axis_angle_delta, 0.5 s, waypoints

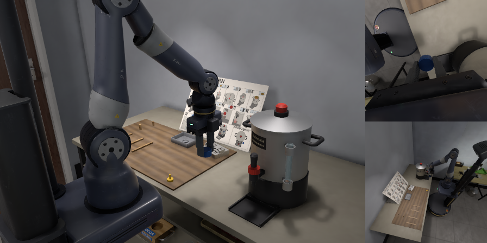R 353 -86 981, 0 0 -100, 100 0 0, 35. Base. Camera -324 -720 1460, 63 68 -38, 72 -70 -6

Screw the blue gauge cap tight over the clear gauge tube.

position: 6.6 -16.1 9.4; rotation: -0.03 -0.01 1.00 9.5; gripper: 0.0
base: 0.0 0.0 0.0
